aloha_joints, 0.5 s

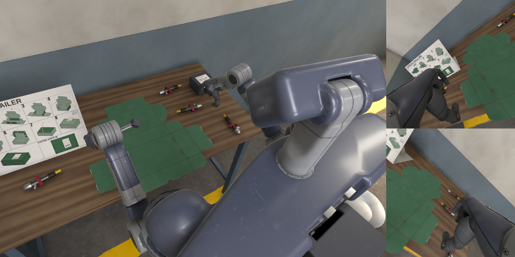R joints 47 40 -44 98 27 -89 9, 541 -288 300, -1 0 -100, 100 -1 -1, 33, tips 17 13 113, 16 79 110, 6 43 75, -10 40 66, -21 39 60. L joints 0 30 -3 97 -1 -90 3, 556 177 280, 0 0 -100, -100 0 0, 33, tips 17 -13 113, 16 -79 110, 6 -43 74, -10 -40 66, -21 -39 60. Torso joints 743. Base. Camera -49 333 1085, 48 -45 -75, -60 -79 9
[-0.007, 0.518, -0.055, 1.696, -0.012, -1.569, 0.060, 0.34, 0.017, -0.013, 0.113, 0.016, -0.079, 0.110, 0.006, -0.043, 0.074, -0.010, -0.040, 0.066, -0.021, -0.039, 0.060, 0.818, 0.701, -0.770, 1.719, 0.466, -1.547, 0.153, 0.34, 0.017, 0.013, 0.113, 0.016, 0.079, 0.110, 0.006, 0.043, 0.075, -0.010, 0.040, 0.066, -0.021, 0.039, 0.060, 0.743, 0.000, 0.000, 0.000]

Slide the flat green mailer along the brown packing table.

[-0.007, 0.519, -0.054, 1.700, -0.011, -1.573, 0.059, 0.29, 0.016, -0.018, 0.109, 0.016, -0.076, 0.109, 0.006, -0.043, 0.073, -0.010, -0.040, 0.065, -0.021, -0.039, 0.059, 0.625, 1.028, -0.692, 1.308, 0.566, -1.458, 0.171, 0.29, 0.016, 0.018, 0.109, 0.016, 0.076, 0.109, 0.006, 0.043, 0.073, -0.010, 0.040, 0.065, -0.021, 0.039, 0.059, 0.742, 0.000, 0.000, 0.000]
